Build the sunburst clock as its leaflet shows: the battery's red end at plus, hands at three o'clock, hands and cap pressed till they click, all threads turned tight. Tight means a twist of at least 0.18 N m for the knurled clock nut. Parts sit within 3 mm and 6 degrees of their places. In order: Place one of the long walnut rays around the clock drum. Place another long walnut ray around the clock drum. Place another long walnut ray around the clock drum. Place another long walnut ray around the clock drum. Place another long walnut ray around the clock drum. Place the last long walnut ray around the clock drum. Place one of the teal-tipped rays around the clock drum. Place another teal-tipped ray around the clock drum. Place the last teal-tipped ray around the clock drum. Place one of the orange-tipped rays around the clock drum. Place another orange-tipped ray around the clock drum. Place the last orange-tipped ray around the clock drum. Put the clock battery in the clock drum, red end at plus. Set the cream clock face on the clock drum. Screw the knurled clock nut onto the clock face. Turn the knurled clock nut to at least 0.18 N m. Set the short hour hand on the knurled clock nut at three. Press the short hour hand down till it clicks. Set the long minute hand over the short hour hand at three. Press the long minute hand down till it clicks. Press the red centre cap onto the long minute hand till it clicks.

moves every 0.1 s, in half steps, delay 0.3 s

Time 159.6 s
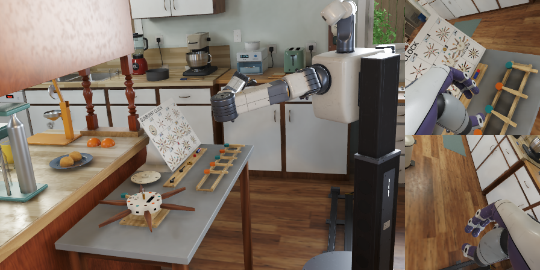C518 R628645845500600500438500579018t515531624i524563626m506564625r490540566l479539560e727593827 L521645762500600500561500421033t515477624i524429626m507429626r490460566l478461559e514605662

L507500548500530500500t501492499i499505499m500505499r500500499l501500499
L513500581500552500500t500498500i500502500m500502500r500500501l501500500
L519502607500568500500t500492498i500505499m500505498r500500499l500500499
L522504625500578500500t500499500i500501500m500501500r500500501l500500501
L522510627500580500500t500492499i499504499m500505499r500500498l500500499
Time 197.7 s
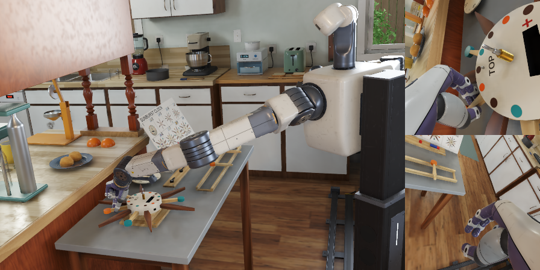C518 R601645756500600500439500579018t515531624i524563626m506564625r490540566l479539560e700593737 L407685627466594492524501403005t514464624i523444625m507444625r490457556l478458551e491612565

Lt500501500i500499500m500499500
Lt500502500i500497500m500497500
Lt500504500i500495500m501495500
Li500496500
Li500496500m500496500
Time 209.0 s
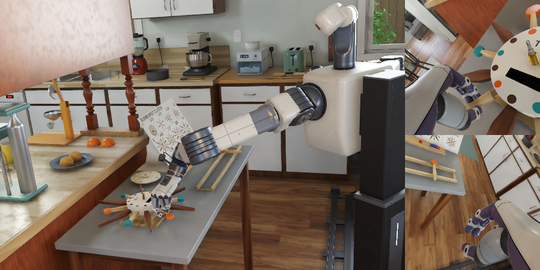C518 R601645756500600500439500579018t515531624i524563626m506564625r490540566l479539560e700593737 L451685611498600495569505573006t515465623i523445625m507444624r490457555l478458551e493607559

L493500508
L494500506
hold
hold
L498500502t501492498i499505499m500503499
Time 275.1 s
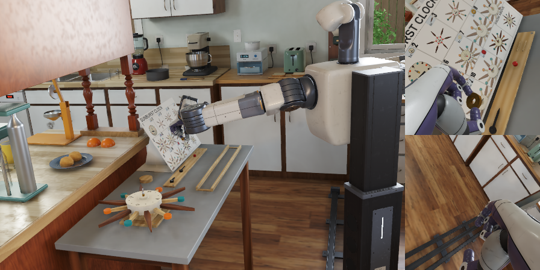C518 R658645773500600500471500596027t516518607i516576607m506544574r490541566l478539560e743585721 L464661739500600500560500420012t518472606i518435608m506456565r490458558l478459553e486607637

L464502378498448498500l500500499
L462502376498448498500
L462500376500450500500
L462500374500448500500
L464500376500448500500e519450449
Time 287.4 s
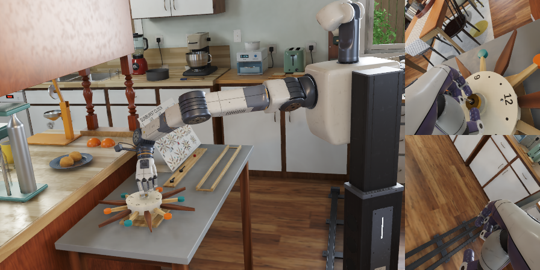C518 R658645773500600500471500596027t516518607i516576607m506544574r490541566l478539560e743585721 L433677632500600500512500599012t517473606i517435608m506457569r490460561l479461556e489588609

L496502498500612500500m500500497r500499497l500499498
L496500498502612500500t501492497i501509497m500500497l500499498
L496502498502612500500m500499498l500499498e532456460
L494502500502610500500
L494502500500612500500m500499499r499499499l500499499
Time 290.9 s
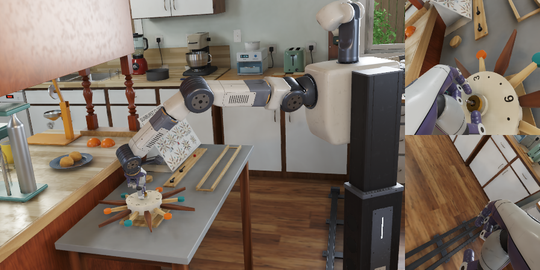C518 R658645773500600500471500596027t516518607i516576607m506544574r490541566l478539560e743585721 L431677633500600500524500403018t517477607i517430608m506457567r490460558l479460553e492574604

L504500496500390500500r500500502
L506500496500398498500r500500502l500500502e526524438
L504500498500396500500r500500502
L500500498498392502500i500501500m500500501r500500502e495536490
L500500500498388500500l501500501
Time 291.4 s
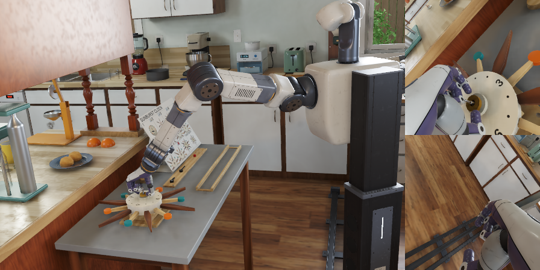C518 R658645773500600500471500596027t516518607i516576607m506544574r490541566l478539560e743585721 L432677632501600500596499473018t517476607i517430608m506457573r490460564l478461558e500568592

L500500500498386500500r500500501
L502500502500386500500
L502500502500386500500m500500501
L502500502498386500500
L500500504498386500500
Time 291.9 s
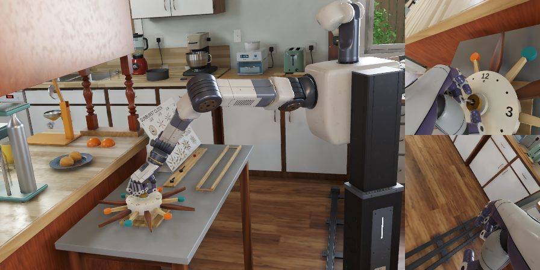C518 R658645773500600500471500596027t516518607i516576607m506544574r490541566l478539560e743585721 L433677631500600501582500557017t517476607i517431608m506457574r490460566l479461559e496577595

L500500506498384500500
L500500504500386500500
L500502504500386498500
L500502504500388498500
L500502504500404500500
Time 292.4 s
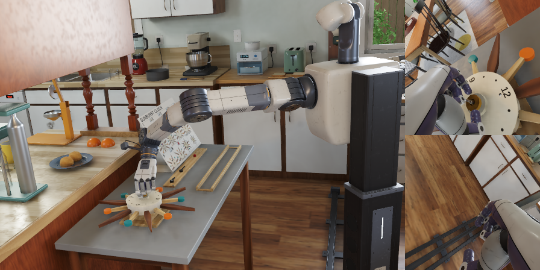C518 R657645773500600500471500596027t516518607i516576607m506544574r490541566l478539560e743585721 L433677632499600500485500599017t517476607i517431608m506457574r490460566l479461559e488591611

L500500502498428500500
L500498500500458500500
L500500500500482500500
L500500498
hold
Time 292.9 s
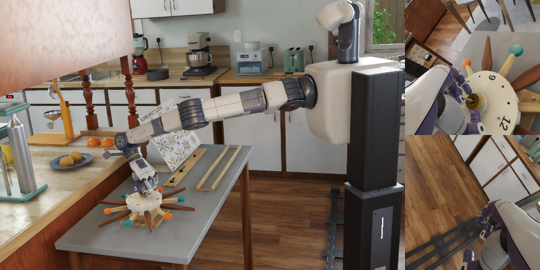C518 R657645773500600500471500596027t516518607i516576607m506544574r490541566l478539560e743585721 L433677633500600500428500570017t517476607i517431608m506457574r490460566l479461559e486600624

hold
L500500500500502500500t500495500i500505500
L500500500500504500500
L500500500500508500500i500506500
L500500500500514500500t500502499i500501499
L500500500500526500500t500499499i501504498m500500499
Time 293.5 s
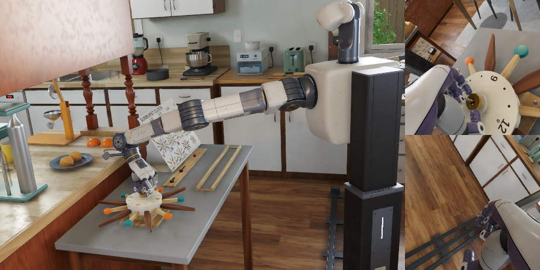C518 R658645773500600500471500596027t516518607i516576607m506544574r490541566l478539560e743585721 L433677633500600500429500571012t517473607i517434608m506457574r490460566l479461559e486601624

L500502498500542500500t500496498i501506497m500500497r500500497l500500498
L498502498500570500500t500494498i501507497
L498500496500596500500t500496499i501506498m500500497r500500497l501500497
L498500496500610500500t501497499i501505498m500500497r500500497l501499497
L498500496500612500500i501506497m500500497
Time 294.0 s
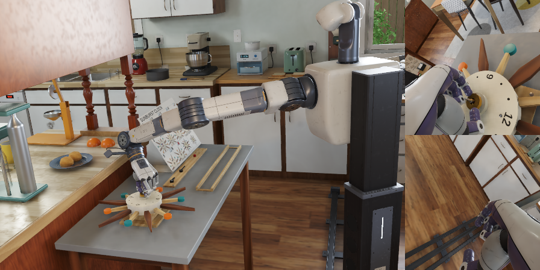C518 R658645773500600500471500596027t516518607i516576607m506544574r490541566l478539560e743585721 L433677632500600500463500593012t517472606i517435608m506457572r490460563l479461558e487596618

L496502498500612500500t501496498m500500497r500500497l500500498
L496502498500612500500t501495498i501507497m500500497r500500497l500500498
L496502498500612500500m500500497l500500498e529446444
L494502498500612498500m500500497r500499497l500499498
L494502500502612498500m500500497l500499498
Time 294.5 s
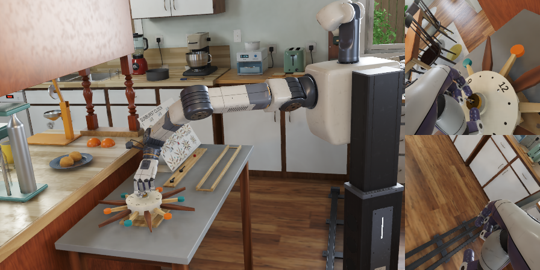C518 R658645773500600500471500596027t516518607i516576607m506544574r490541566l478539560e743585721 L433677632499600500558501581011t517472606i517435608m506457567r490460559l479460554e491582603

L494502500502612500500m500499498
L494502502502612500500
L496502502500614500500t501494497m500499499r499498499l500499499
L496502502500610500500
L494502504502612500500
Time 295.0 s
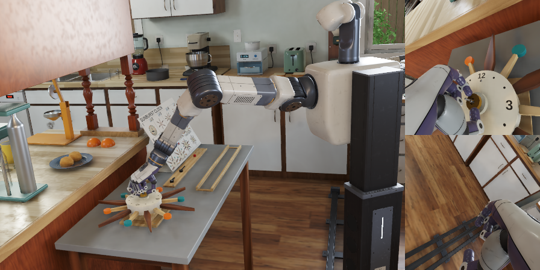C518 R658645773500600500471500596027t516518607i516576607m506544574r490541566l478539560e743585721 L432677631500600500600500505012t517472606i517435608m506456564r490459557l478459552e499570593

L494502506502612500500
L496502508502612500500
L498502508502612498500
L498502508500614498500
L500502508500612500500
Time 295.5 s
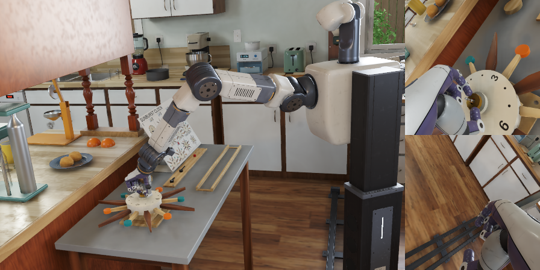C518 R658645773500600500471500596027t516518607i516576607m506544574r490541566l478539560e743585721 L431677632499600500559500419012t518472606i517435608m506456563r490458556l478458551e496568599

L500502508500612500500
L502502508500608498500
L502502506500600498500
L502502504502576498500
L502502504500548498500
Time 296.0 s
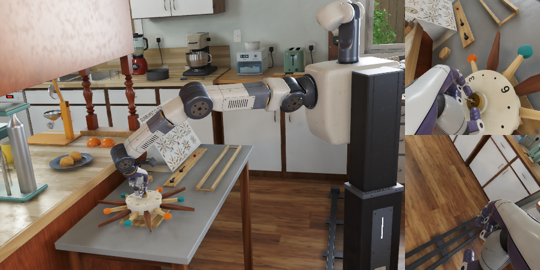C518 R657645773500600500471500596027t516518607i516576607m506544574r490541566l478539560e743585721 L431677633499600500455499411012t518472606i517435608m506456563r490458556l478458551e489589610

L502502504500532500500
L502502504500524500500e506564572
L504502504500514500500e504558562
Lt501495498i502509496m500499500
hold
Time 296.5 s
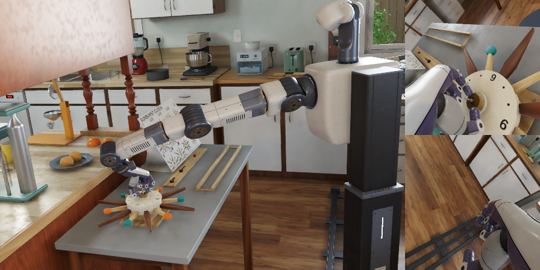C518 R658645773500600500471500596027t516518607i516576607m506544574r490541566l478539560e743585721 L432677633500600500425500434012t517472606i517434608m506456563r490458556l478458551e487609624

hold
hold
L500500500500500500500
hold
hold
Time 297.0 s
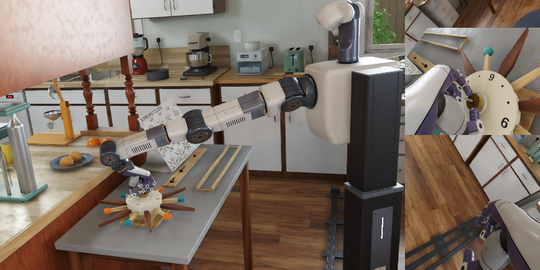C518 R657645773500600500471500596027t516518607i516576607m506544574r490541566l478539560e743585721 L432677633500600500424500435012t517472606i518435608m506455563r490458556l478458551e488612629

hold
L498502500502492500500t501496498i501507496e497482480
L498502502502484500500t500498499i500503498e495456454
L498502502502468500500t500501500i500499500
L498502502502452500500t500504501i500497501
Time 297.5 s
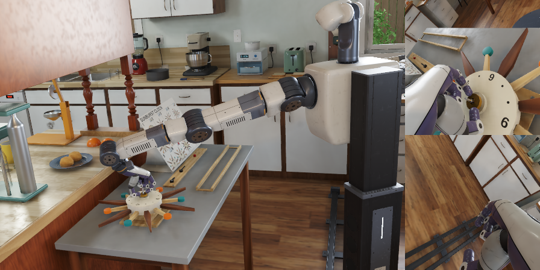C518 R657645773500600500471500596027t516518607i516576607m506544574r490541566l478539560e743585721 L432677633500600500426500433012t516472606i518434608m506455563r490458556l478458551e488611627

L498502502502426502500t501505501i500496500
L496500502500402502500t500503500i500497500
L498496500500390500500m500501503r500501502l500501502
L500496500502384500500m500502507r500501504l500501503
L500496498502382502500t501500500m500502507r501503505l501502506
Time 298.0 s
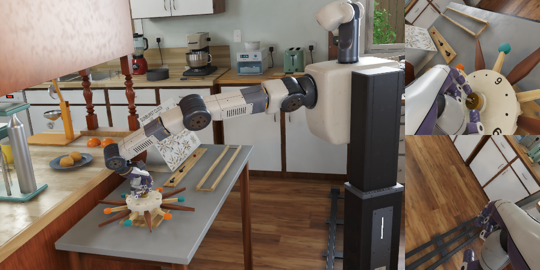C518 R657645773500600500471500596027t516518607i516576607m506544574r490541566l478539560e743585721 L431678633500600499465499406018t516476606i517431608m506455563r490458556l478458551e489589609

L500498498502382502500m500501507r500501506l501501504
L500498498502384502500m500500505r500500504l500500503
L500500498500386500500r500499503l500500502
L502500498500384500500r500500502
L504500498500384500500r500500502e520510459
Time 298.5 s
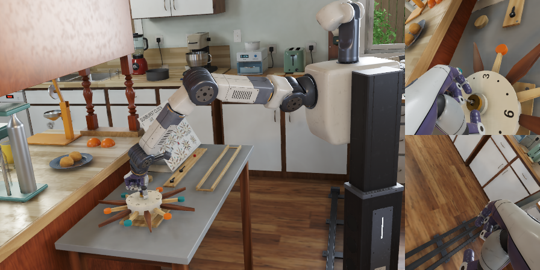C518 R658645773500600500471500596027t516518607i516576607m506544574r490541566l478539560e743585721 L431677632500600500567500426017t517476606i517430608m506457573r490460563l478460557e496568599

L506500498500384500500l500500501
L502498500500384500500r500500501
L502500502500386500500
L502500502500386500500
L504500502498386500500l501501501
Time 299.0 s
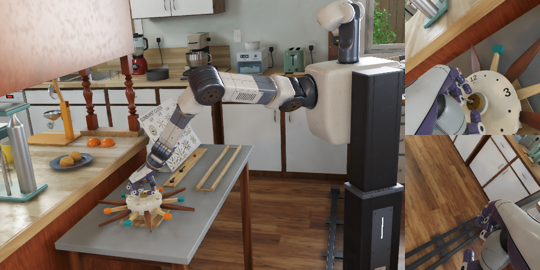C518 R658645773500600500471500596027t516518607i516576607m506544574r490541566l478539560e743585721 L432677631500600501598500518017t517476606i517430608m506457574r490460565l478460559e499570592

L504500504498386500500
L504502504500386500500
L502502504500384500500
L502500504500384498500
L502500506500384498500
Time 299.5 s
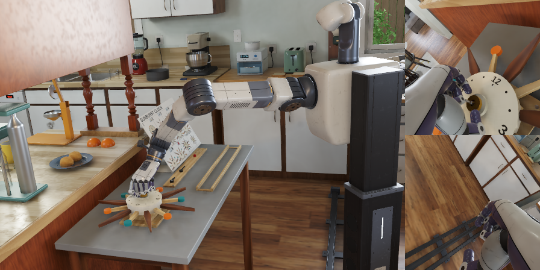C518 R658645773500600500471500596027t516518607i516576607m506544574r490541566l478539560e743585721 L433677632499600501548500588017t517476606i517430608m506457574r490460566l479461560e492583603

L502500506500386498500
L502500506500390498500
L502500504500410500500
L500500502498436500500
L500500500498466500500
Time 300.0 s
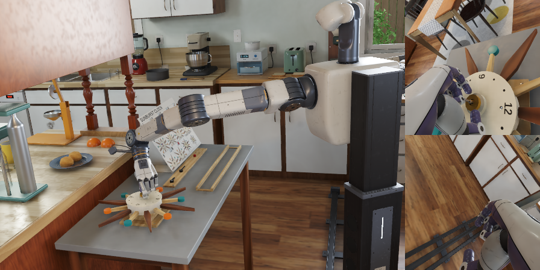C518 R657645773500600500471500596027t516518607i516576607m506544574r490541566l478539560e743585721 L433677633500600501444500583017t517476606i517430608m506457574r490460566l479461560e487597619

L500500500500488500500
hold
hold
L500500500500502500500t500495500i500505499
L500502500500504500500
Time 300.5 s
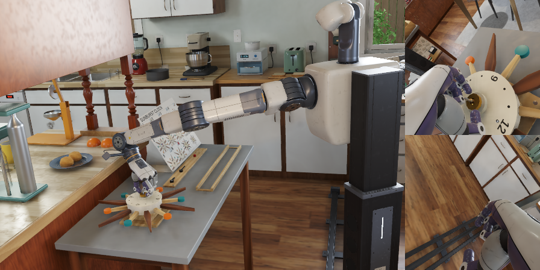C518 R658645773500600500471500596027t516518607i516576607m506544574r490541566l478539560e743585721 L433677633500600500428500569017t517476606i517430608m506457574r490460566l479461560e486601624

L500502500500510500500i500505499
L500500500500516500500t500501500i500502500
L500500500500526500500t500500499i500502499
L500500498500540500500t500497499i501505498m500500497r500500497l500500498
L500500498500570500500t500494498i501507497l501500497
L500500496500596500500t500497499i501505498m500500497r500500497
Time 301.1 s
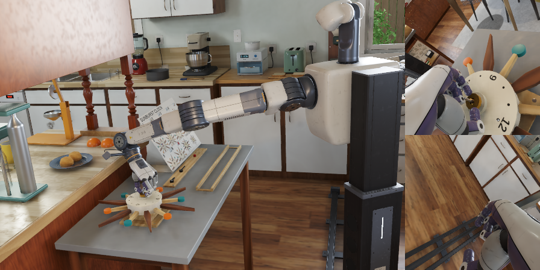C518 R658645773500600500471500596027t516518607i516576607m506544574r490541566l478539560e743585721 L433677633500600500434500575013t517473606i517434608m506457574r490460566l479461560e486600622

L498500496500610500500t501496499m500500497r500500497l501499497
L498500496500612500500i501506498m500500497r500500497e516448437
L498500496500614500500t501495499i501507498m500500497l500500498
L496502498500612500500t501494498m500500497r500500497l500500498
L496502498500612498500t501493497i502508497m500500497l500500498e529446444
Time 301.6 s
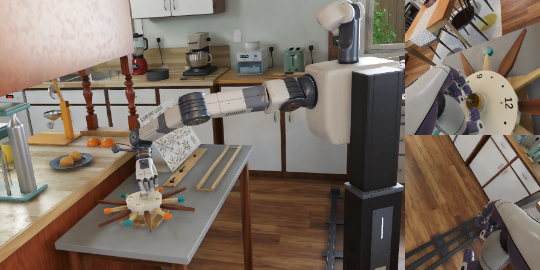C518 R658645773500600500471500596027t516518607i516576607m506544574r490541566l478539560e743585721 L433677632500600500512500599012t517472606i517434607m506457569r490460561l479460555e489588609

L496502498500610498500m500500497r500499497l500499498
L494502500502612500500m500500497l500499498
L494502500502614500500m500499498
L494502502502614500500
L494502502502612500500m500499499r499499499l500499499
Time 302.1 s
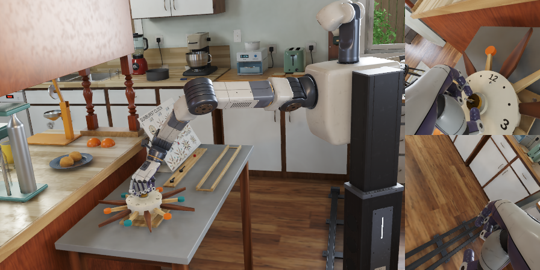C518 R658645773500600500471500596027t516518607i516576607m506544574r490541566l478539560e743585721 L433677631500600500590500544012t517472606i518435608m506457564r490459558l479460552e496575595

L494502504502612500500
L494502504500612500500
L494502506500612500500r500498499
L496502508502612500500
L498502508502612498500
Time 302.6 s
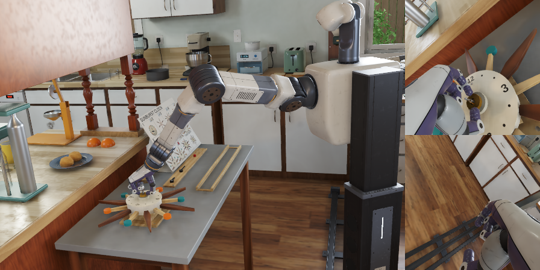C518 R658645773500600500471500596027t516518607i516576607m506544574r490541566l478539560e743585721 L432677631500600500590500456012t517472606i518435608m506455563r490458556l478458551e498566596

L498502508502610498500
L498502508502612498500
L500502508502612500500
L500502508502604500500
L500504506500596500500
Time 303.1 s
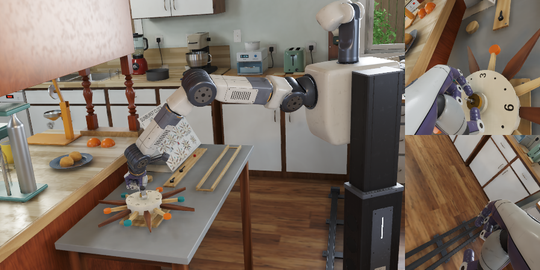C518 R657645773500600500471500596027t516518607i516576607m506544574r490541566l478539560e743585721 L431677632500600500512500401012t518472606i518435608m506455563r490457556l478458551e491578605

L500504506500580500500
L502502506500564498500
L504500506500542498500
L504500506500520498500
hold
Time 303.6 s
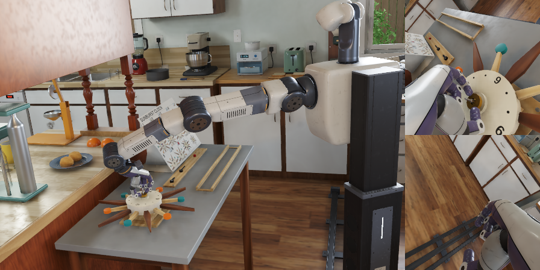C518 R658645773500600500471500596027t516518607i516576607m506544574r490541566l478539560e743585721 L432677633500600500430500428012t518472606i518435608m506455563r490457556l478458551e487605620

hold
hold
L502498500500500500500
hold
hold
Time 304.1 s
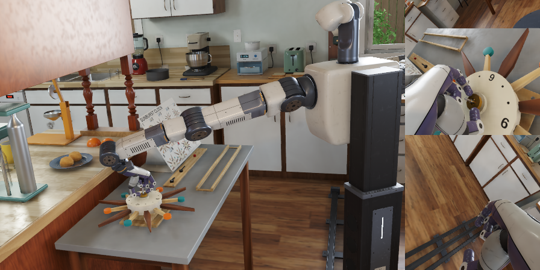C518 R657645773500600500471500596027t516518607i516576607m506544574r490541566l478539560e743585721 L432677633500600500424500435012t517472607i518435608m506455563r490457556l478458551e487609625

hold
L498502502500492500500t502494498i501507497
L496504504502484500500t501498499i500503499e503486480
L496504504502468502500t500501500i500499500
L496504502502450502500t499503500i500497500
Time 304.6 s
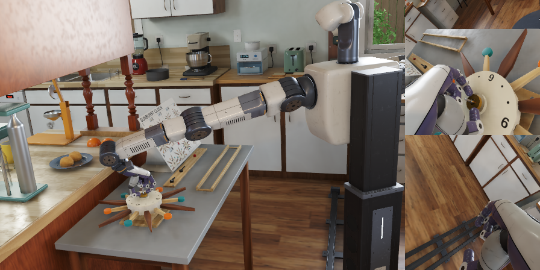C518 R657645773500600500471500596027t516518607i516576607m506544574r490541566l478539560e743585721 L432677633500600500424500435012t516472607i518435608m506455563r490457556l478458551e487609625

L496502504502428500500t500505500i500496500
Re500500498 L496502504502408500500e511388447
L498498502500392500500t500501500i499498500m500501504r500501502l500501501
L498496498500386502500m500501506r500502506l501502505
L500498498500382502500t501499500m500500506r500502504l500501504
